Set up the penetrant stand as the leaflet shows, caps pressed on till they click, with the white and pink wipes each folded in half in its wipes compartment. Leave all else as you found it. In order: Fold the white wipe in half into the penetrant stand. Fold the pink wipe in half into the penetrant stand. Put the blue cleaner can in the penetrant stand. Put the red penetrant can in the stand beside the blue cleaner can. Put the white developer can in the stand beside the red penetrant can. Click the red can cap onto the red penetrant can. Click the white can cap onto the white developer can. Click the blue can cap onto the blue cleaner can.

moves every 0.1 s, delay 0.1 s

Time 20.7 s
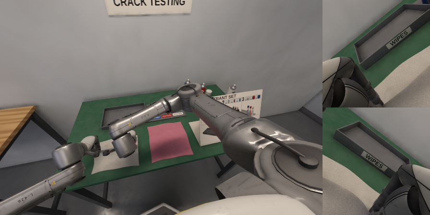C544 R454655333500600503482497598000t517542635i518556636m507549568r489547560e530580348 L411656325499600503518503402000t517458635i518445635m507452568r489453560e359600230 E478544

R501463501t504535483 L501462501t505465483
R502455505t504535483 L501454505t505465483e491475515
R503457519500499500500t504535483 L504457518500499500500t505465483e496478527
R505466535t504535483 L506465533500498500500t505465483e503484538
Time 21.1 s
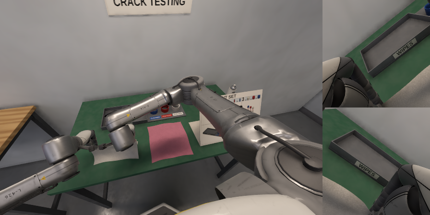C544 R454641334499600503482497598000t517543635i518556636m507549568r489547560e531571351 L411641327499600503518503402000t517458635i518445635m507452568r489453560e356593234 E478544

R507480549500498500500t504535483 L507479546t505465483
R508490557500498500500t505535483 L508490553500498500500t505465483
R507497560499498500500t504535483e528494503 L508497555500497501500t505465483
R505501559500498501500t504535483 L506501554t505465483
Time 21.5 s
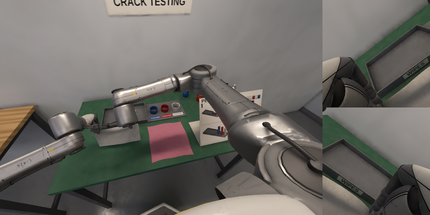C544 R456632353500600503479497598000t517543635i518557636m507549568r489547560e541560354 L413632345500600503520503402000t517458635i518445636m507452568r489453560e360589251 E478544

R502507555500498501500t504535483 L502506551501499500500t505465483
R499512550t504535483 L498512548501499500500t505465483
R495518546t504535483 L495518544t505466483e523503529
R493522542t504535483 L493522541t505466483e522503525
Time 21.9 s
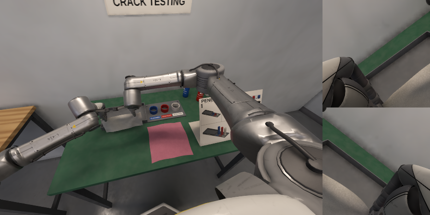C544 R456634377500600502477498597000t517543635i518557636m507549568r489547560e547561354 L414635367500600501523501403000t517458635i518445636m507452568r489453560e370590267 E478544

R492524539t504535483 L491524539t505466483e524506523
R492525536t504535483 L491525536t505466483e526507522
R493525532t504535483 L492525531t505466483e526507520
R494525528t504535483 L493524528t505466483e526507519
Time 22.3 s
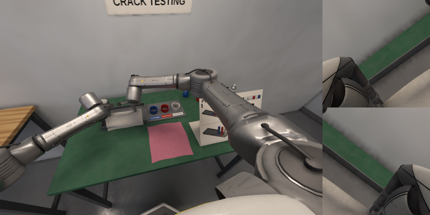C545 R452644394500600501477499597000t517543635i518557636m507549568r489547560e541567353 L410645384500600501523501403000t517458635i518445636m507452568r489453560e380590277 E478544

R495525526t504535483 L494525525t505466483e528507519
R495525524t504535483 L494525524t505466483e531506519
R495522521t504535483 L494521522t505466483e531503519
R496519518t504535483 L495518518t504466483
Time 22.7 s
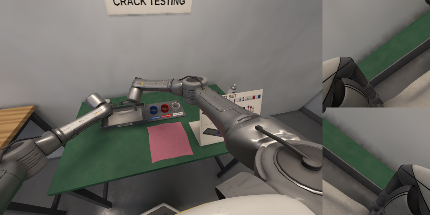C545 R450655407500600501477498597000t517543635i518557636m507549568r489547560e533573350 L408655397500600501523501403000t517458635i518445636m507452568r489453560e391592285 E478544

R497515515t504535483 L496515514t505466483
R498511511t504534483i507465481 L497511511t504466484i506532483
R499506505t503524489i505476488m500499502r500499503 L498505505t502476489i504522489m500501503r500501502
Rt500504497i501497497m500498508r500497507 Lt500496497i500499499m500501506r500503507
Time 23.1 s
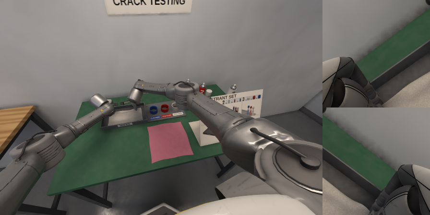C545 R448661414500600502477498597000t517543635i518557636m507549568r489547560e525578347 L406662404500600502523502403000t517458635i518445636m507452568r489453560e401592291 E478544

Rt498489499i499512499m500499507r500498507 Lt498510499i498484500m500503509r500501508
Rt498486499i499514499m500498507r500497508 Lt498513500i498483500m500501509r500503508
Rt497484500i498516500m500500502r500499505 Lt498514501i498484500m500501504r500501505
Rt499493500i499507500m500500502 Lt499507501i499495500m500500502
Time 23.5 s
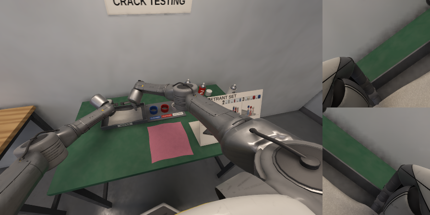C545 R448662415499600502477497597003t516536634i517565635m507547576r489544568e524578347 L406662405499600503523503403004t516464634i517433635m507454577r489455568e402592292 E478544

Rt500499501m500500502 Lt500501500m500499502
Ri500498501m500500502r500500501 Li500502500
Rm500500502
Rm500500502
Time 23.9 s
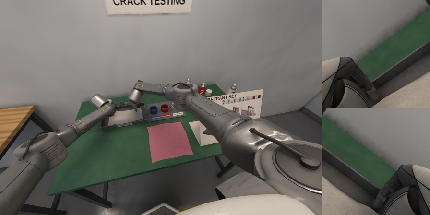C545 R448662415499600502477497597014t515529634i516573635m507547578r489543571e524578347 L406662405499600503523503403013t515470634i516428636m507453580r489457571e402592292 E478544

R500498498 L500498497
hold
R500498497 L500498497
R501498497
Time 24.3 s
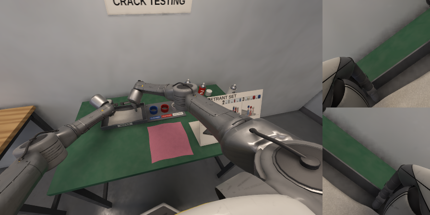C545 R448662415499600502477497597012t515530635i516571636m507546580r489543572e524578347 L405662405499600503523503403013t515470634i516428635m507453580r489457571e402592291 E478544

hold
hold
R501487499 L501487498
R501474498499500500500 L501475497499500500500
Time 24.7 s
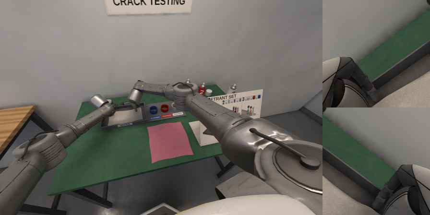C545 R448662414499600503477497597012t515530635i516571636m507546580r489543572e525578347 L405662404499600503523503403013t515470634i516428635m507453580r489457571e401592291 E478544

R503465496 L502465495
R507462492498500499500 L507462492498500499500t500502500i500498500
R518466482t500496500i500504500 L518466482498500499500t499506500i500495500e483487496
R530473470498500500500t499493500i500507500 L530474470498500500500t499509500i500492500
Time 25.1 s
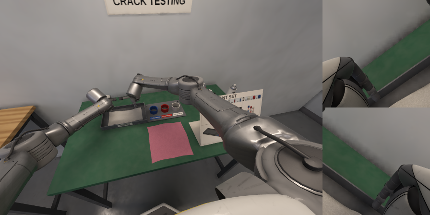C545 R449649413500600501477499597012t515530635i516571636m507546580r489543572e531571350 L407649403500600501523501403013t515470634i516428635m507453580r489457571e395588290 E478544

R539479462497500500500t499490499i500510499 L538480461497500500500t499509500i500492500
R543483459497500499500e550490503 L543483458
R545486458497500499500 L545486457497501499500
R546488457497500498500i500501500 L545488458e497505495
